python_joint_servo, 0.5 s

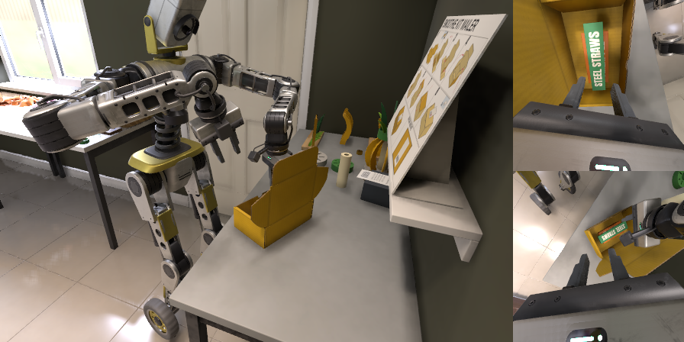R joints 86 54 -71 108 106 -87 80, 418 -160 1101, 0 39 -92, 42 84 35, 36. L joints 81 10 -90 79 77 -87 130, 474 3 941, 6 4 -100, -87 50 -3, 47. Torso joints 467. Base. Camera 855 -672 1407, -50 73 -47, 82 57 2
right.servo_j([1.504, 0.948, -1.240, 1.893, 1.849, -1.518, 1.401])
right.gripper.move(0.036)
left.servo_j([1.405, 0.180, -1.578, 1.383, 1.349, -1.524, 2.261])
left.gripper.move(0.047)
torso.move(0.467)
base.move(0.000, 0.000, 0.000)

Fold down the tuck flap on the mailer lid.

right.servo_j([1.193, 1.023, -1.155, 1.555, 2.335, -1.255, 1.420])
left.servo_j([1.533, 0.454, -1.619, 1.712, 1.278, -1.430, 1.388])
left.gripper.move(0.043)
torso.move(0.468)
